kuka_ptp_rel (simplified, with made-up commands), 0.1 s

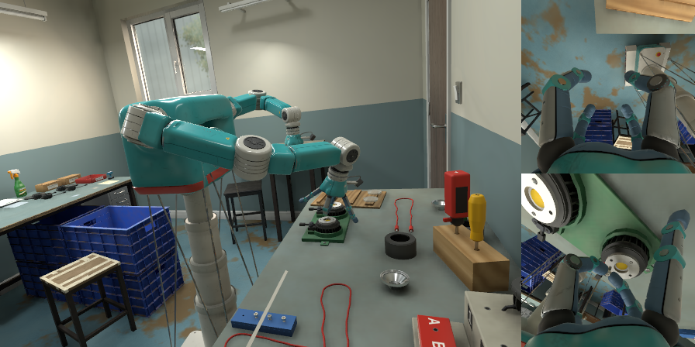R joints 68 12 -57 48 -99 94 -35, 486 -48 72, -32 13 -94, -19 -98 -7, 6, tips 0 -9 111, 91 0 113, 0 10 111, -90 0 114. L joints 39 95 -52 130 -94 74 -2, 310 401 152, -1 0 -100, 65 -76 -1, 64, tips 0 39 123, 39 0 123, 0 -38 123, -39 0 123. Torso joints 515. Base. Camera 605 -1033 453, -31 93 -23, 95 28 -13

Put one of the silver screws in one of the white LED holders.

R: PTP_REL {A1 0.42, A2 -0.91, A3 -0.04, A4 -2.23, A5 0.23, A6 0.01, A7 -1.12}
R: GRIP(3.9)
L: GRIP(64.1)
